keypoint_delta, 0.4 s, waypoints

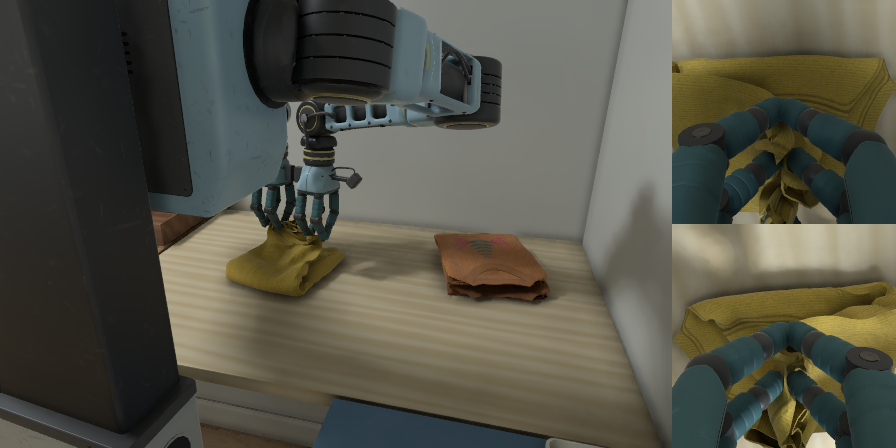R -44 378 890, -5 99 -9, -51 -10 -85, 0, tips 18 -2 131, 19 7 133, -19 9 133, -19 -6 133. L -137 377 947, -5 100 -8, 52 10 85, 0, tips 18 3 131, 19 -6 133, -19 -7 132, -19 9 132. Base. Camera 465, -1 38 93, 100 2 0

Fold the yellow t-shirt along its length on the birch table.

R505526510500499500500499500t500530478i500456461m500456462r500543461 L505525510500500501500500501t500472479i500544460m500543463r500457464
